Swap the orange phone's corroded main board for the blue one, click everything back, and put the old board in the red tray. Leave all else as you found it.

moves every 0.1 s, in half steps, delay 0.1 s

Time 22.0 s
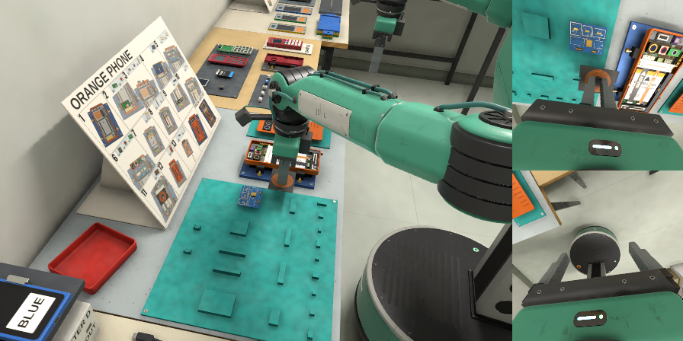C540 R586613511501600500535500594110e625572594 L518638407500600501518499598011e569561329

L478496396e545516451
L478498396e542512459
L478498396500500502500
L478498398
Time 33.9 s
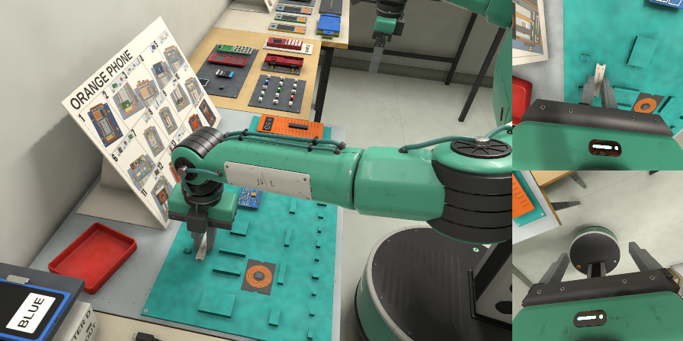C540 R586613511501600500535500594110e625572594 L482649375500600500598500482014e563569335

L502500502
hold
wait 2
L502498502500500500510
L502498502500500500505
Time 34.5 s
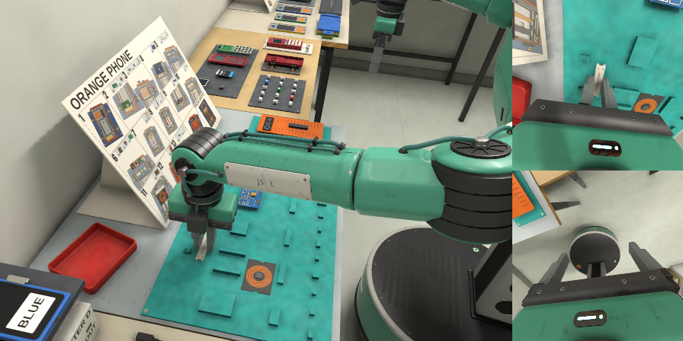C540 R586613511501600500535500594110e625572594 L482649375500600500598500482016e563569336

hold
hold
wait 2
L502486500
L502472500e500488502
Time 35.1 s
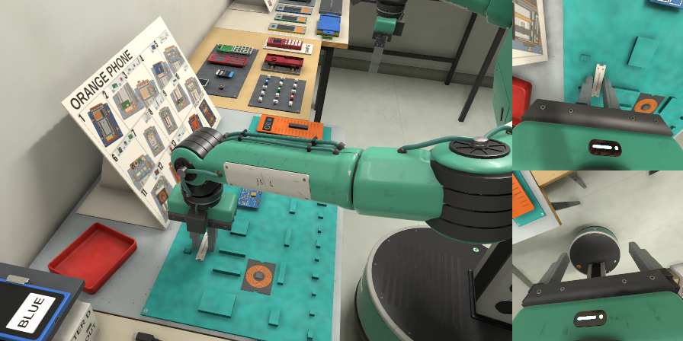C540 R586613511501600500535500594110e625572594 L481649375500600500598500482019e563569336

L504454503496490499500e497478508
L507444505492478497500e491474515
L513448519491470494500
L520462534489466492500
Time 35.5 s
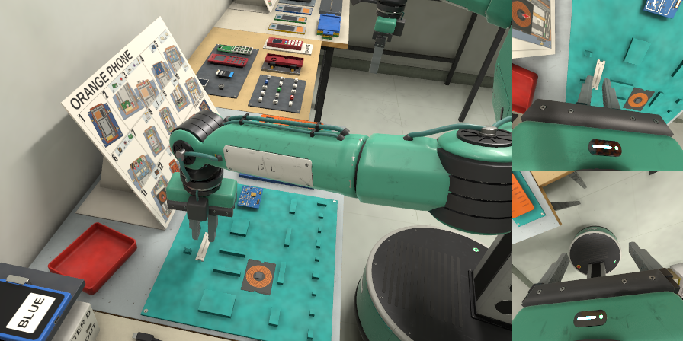C540 R586613511501600500535500594110e625572594 L482640375501600497600499490019e563565336

L533480553488460490500
L544494571488456490500
L552498583486454489500e471486548
L555498589484450489500e467486557
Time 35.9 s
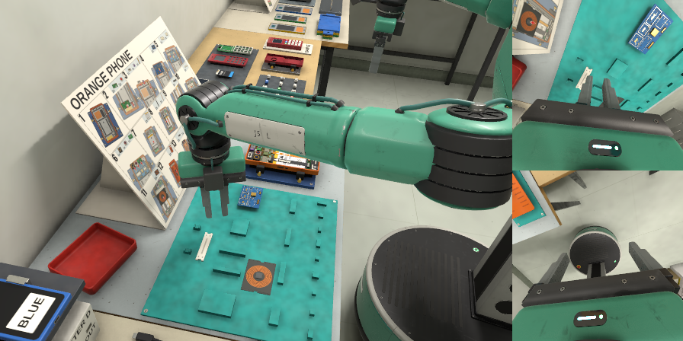C540 R586613511501600500535500594110e625572594 L488636386509599490598493520019e560562342

L556496593484448489500e467492561
L557498591484448487500e471496560
L557498591484448487500e470496566
L555500591484448489500e472500566
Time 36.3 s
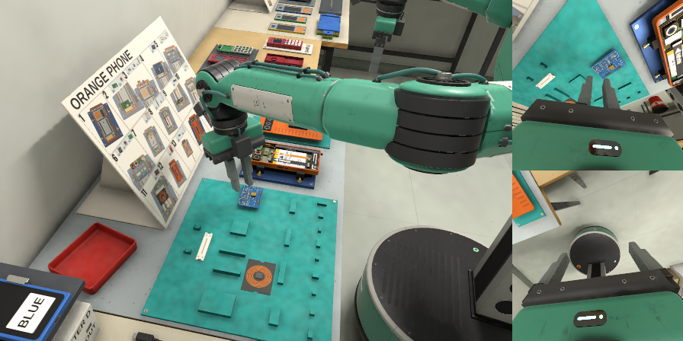C540 R586613511501600500535500594110e625572594 L500635406523596483582490557019e553559353

L555498589486448489500e475502562
L554498585486450489500e480502557
L545498569488454490500e483504550
L533500553488456490500
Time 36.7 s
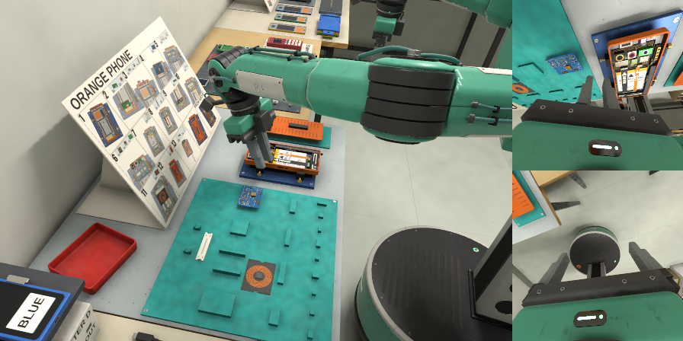C540 R586613511501600500535500594110e625572594 L512636426537591484553494585019e549558366

L522504536488456490500
L516510525488458490500
L508508512493474495500
L504500503498492500500
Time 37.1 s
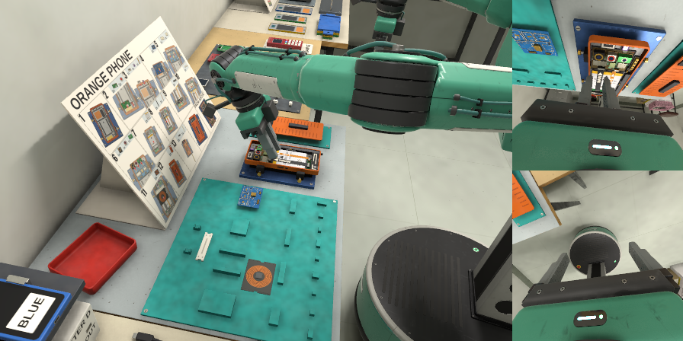C540 R586613511501600500535500594110e625572594 L517637435549587489522500597019e547560372

L502496498500498500500
hold
L502500500
L502510500502500500500
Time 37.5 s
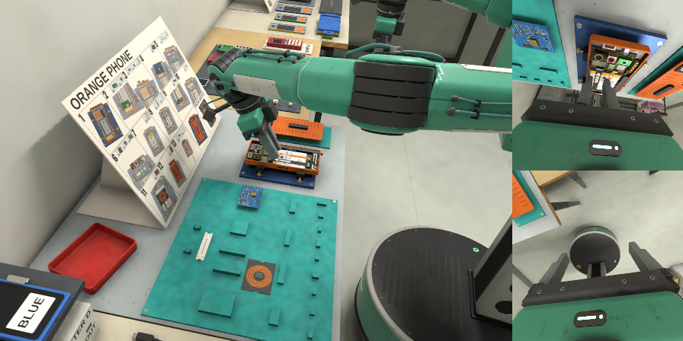C540 R586613511501600500535500594110e625572594 L517637435550586490518501598019e546561372

L502520498
L502516498
L502508500
hold
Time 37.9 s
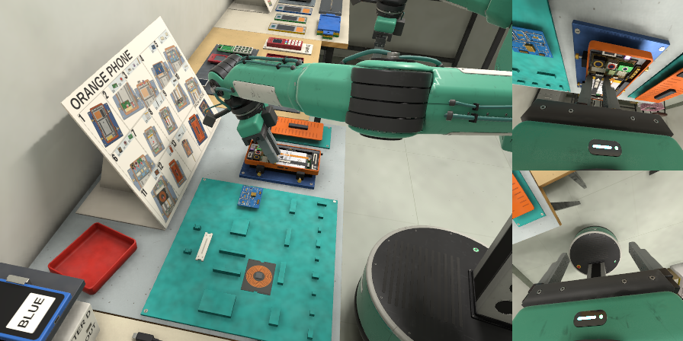C540 R586613511501600500535500594110e625572594 L517641435550586491518500598019e546562372

hold
L502498500502500500481
hold
hold
